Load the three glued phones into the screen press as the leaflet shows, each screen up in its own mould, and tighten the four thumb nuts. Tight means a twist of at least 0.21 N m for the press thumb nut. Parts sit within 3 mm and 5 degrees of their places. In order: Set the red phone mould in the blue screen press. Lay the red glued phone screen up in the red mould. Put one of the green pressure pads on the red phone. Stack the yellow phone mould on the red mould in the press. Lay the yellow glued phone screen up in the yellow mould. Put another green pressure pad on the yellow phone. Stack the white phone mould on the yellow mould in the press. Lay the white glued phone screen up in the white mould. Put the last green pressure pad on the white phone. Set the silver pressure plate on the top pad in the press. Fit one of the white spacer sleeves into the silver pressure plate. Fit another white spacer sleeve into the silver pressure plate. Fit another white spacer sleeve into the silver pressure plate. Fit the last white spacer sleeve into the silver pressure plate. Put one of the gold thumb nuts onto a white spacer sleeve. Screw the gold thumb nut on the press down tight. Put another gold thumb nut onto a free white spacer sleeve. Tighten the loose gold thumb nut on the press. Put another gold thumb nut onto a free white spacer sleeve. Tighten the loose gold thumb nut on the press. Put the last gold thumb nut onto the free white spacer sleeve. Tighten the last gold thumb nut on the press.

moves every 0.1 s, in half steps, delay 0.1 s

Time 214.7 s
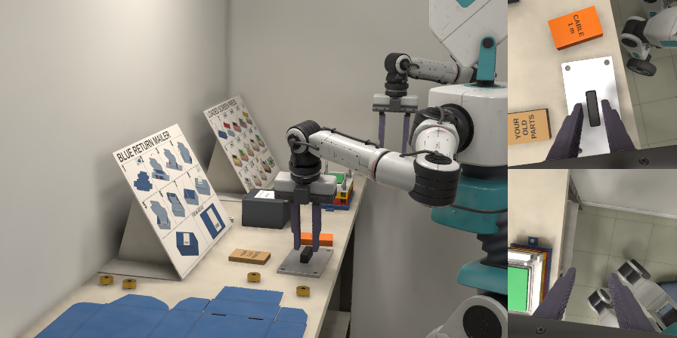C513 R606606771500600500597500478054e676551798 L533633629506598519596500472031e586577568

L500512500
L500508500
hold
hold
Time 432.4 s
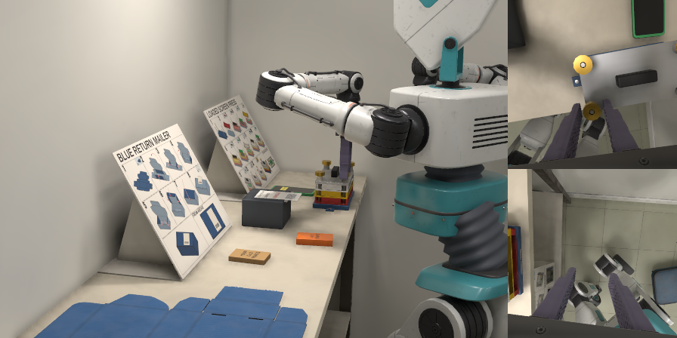C513 R622606752500600500595500470054e686552789 L567616740500600500515500599035e515549686

L500500500500434500500
L502500499500476500500
L500500500
hold
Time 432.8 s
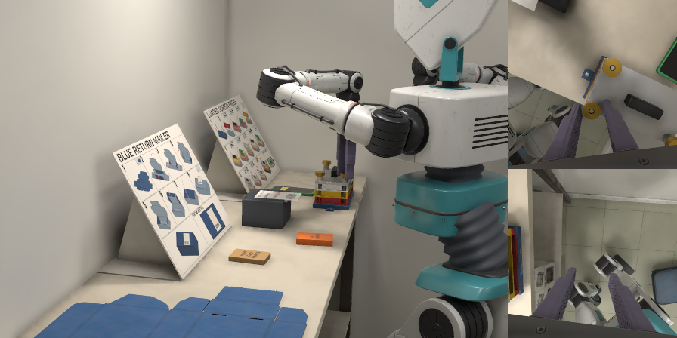C513 R622605752500600500595500470054e686552789 L567616740500600500465500594035e515548686

hold
hold
hold
L499500503502548499500e500500500
L499500503502596499500
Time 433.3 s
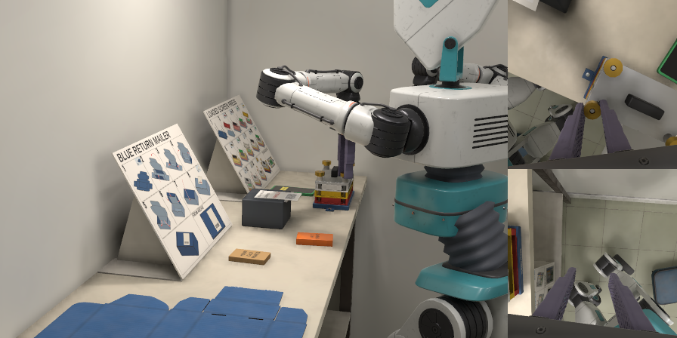C513 R622605752500600500595500470054e686552789 L567616740500600500469500595025e515548686

L499500503500616500500
L499500503500618500500
L499500503500618500500e496514500
L499500503500618500500
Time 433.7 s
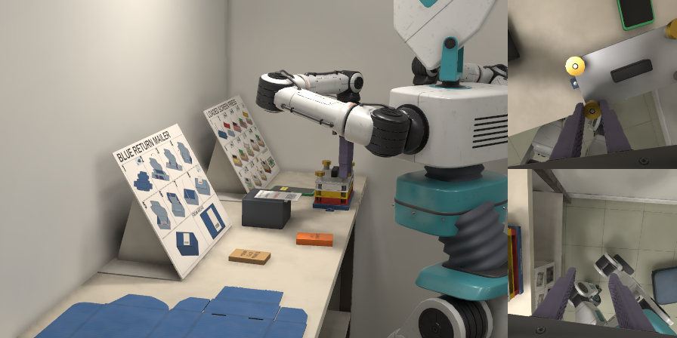C513 R622605752500600500595500470054e686552789 L567616740500600500551500586025e515551687

L499500503500618500500
L499500503500616500500
L499500503500616500500e498510501
L499500503500618500500
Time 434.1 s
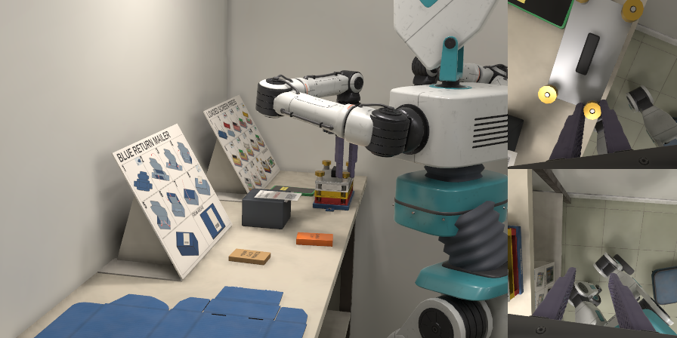C513 R622605752500600500595500470054e686552789 L567616740500600500596500528025e514554687

L499500503500618500500
L499500503500618500500
L499500503500618500500e502508504
L499500503500618500500
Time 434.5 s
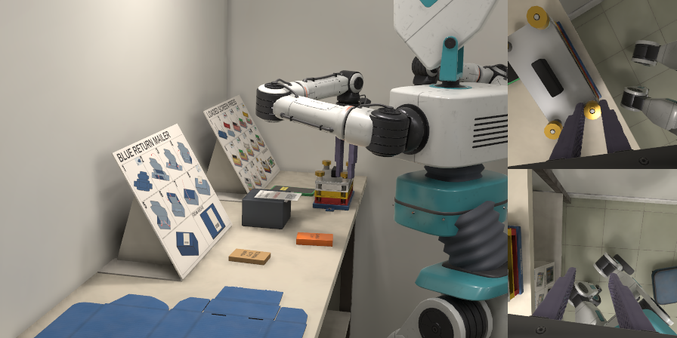C513 R622605752500600500595500470054e686552789 L567616740500600500577500436025e514557687

L501500502500618500500
L501500502500618500500
L501500502500618500500e501506502
L501500502500618500500
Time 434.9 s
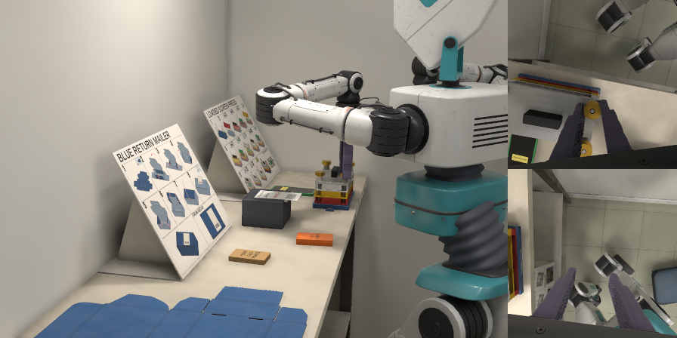C513 R622605752500600500595500470054e686552789 L567616740500600500501500400025e514559688

L501500502500616500500
L501500502500616500500
L501500502500616500500e501506502
L501500502500616500500
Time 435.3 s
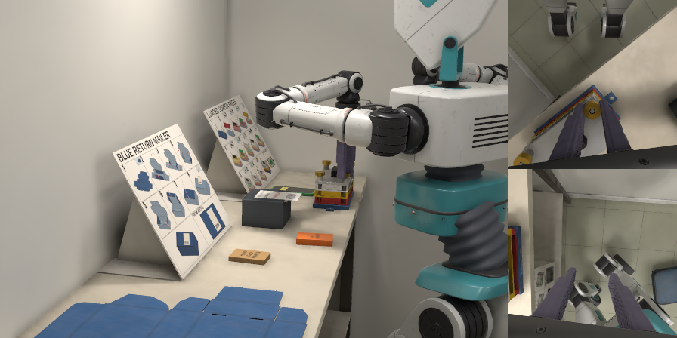C513 R622605752500600500595500470054e686552789 L567616740500600500424500435025e514561688

L501500502501616502500
L501500502501616502500
L499500503500618500500e501506502
L499500503500610500510
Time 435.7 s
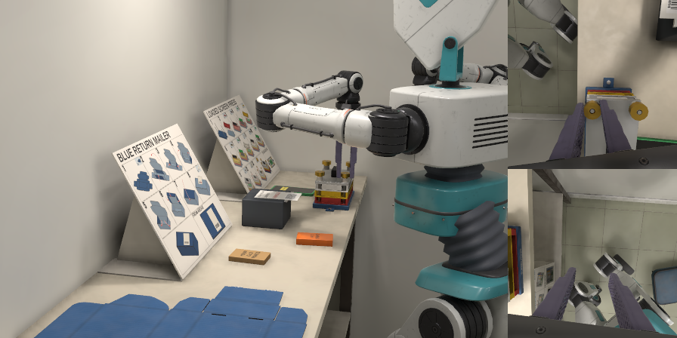C513 R622605752500600500595500470054e686552789 L567616740500600500400500505025e514563689

L499500503500568500500
hold
hold
L500500500500500500500
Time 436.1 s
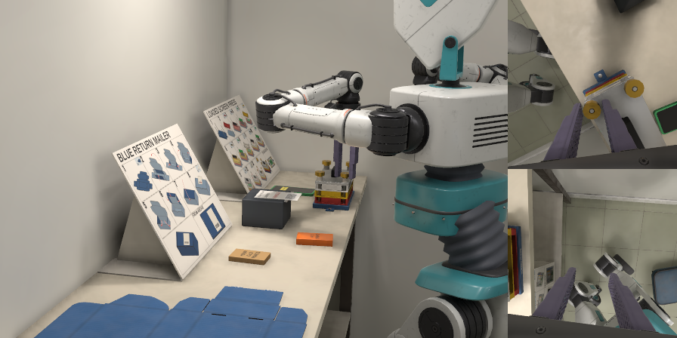C513 R622605752500600500595500470054e686551789 L567616740500600500416500554035e514564689

hold
hold
hold
L500500500500452500500
L500500500500404500500e499492498
